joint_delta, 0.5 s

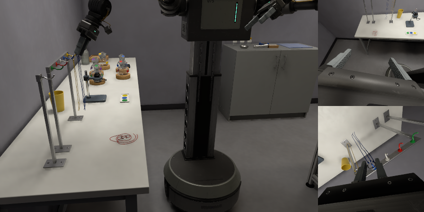R joints 104 10 89 111 67 -15 -106, 389 -693 1146, 25 -46 -85, 92 -17 36, 25. L joints 91 39 -61 136 -63 -2 -85, 428 45 1256, 22 -75 -62, -95 -2 -32, 110. Torso joints 841. Camera 1495 -474 1346, -92 10 -38, 11 99 0

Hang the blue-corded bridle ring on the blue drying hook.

R479529517459488483520497
